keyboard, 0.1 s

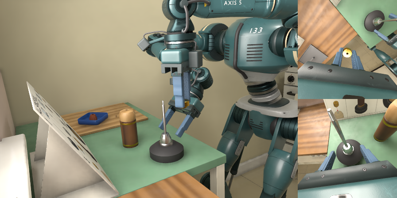R 44 313 755, -60 68 -42, -57 0 82, 77. L 66 162 561, 0 100 1, 49 0 87, 26. Base. Camera 1247, -2 26 96, 100 9 0

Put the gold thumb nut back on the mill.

R> d7 r8 w6 z8 L> x15
